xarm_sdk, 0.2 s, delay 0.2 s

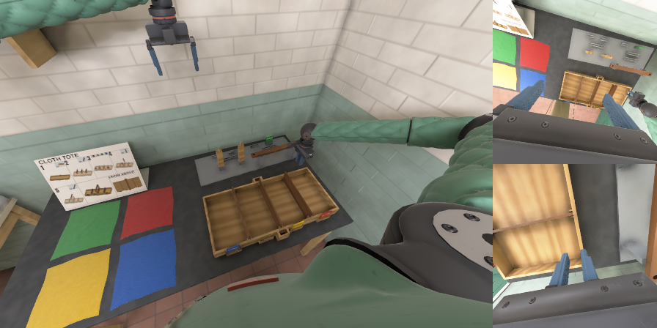R 630 -534 169, 0 0 -100, 100 1 0, 22. L 797 -27 658, 0 0 -100, 0 -100 0, 110. Base. Head -20 48. Camera 140 -34 862, 62 -23 -75, -34 -94 0
right.set_servo_cartesian([630.4, -534.4, 169.0, -179.9, 0.0, 90.4])
right.set_gripper_position(168)
left.set_servo_cartesian([797.0, -27.3, 657.7, -179.8, 0.1, 0.0])
left.set_gripper_position(850)
base.move(0.0, 0.0, 0.0)
head.move(-20.1, 48.0)

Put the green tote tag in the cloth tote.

right.set_servo_cartesian([721.2, -531.3, 179.4, -180.2, 0.1, 90.9])
left.set_servo_cartesian([796.6, -26.6, 657.9, -179.9, 0.1, 0.0])
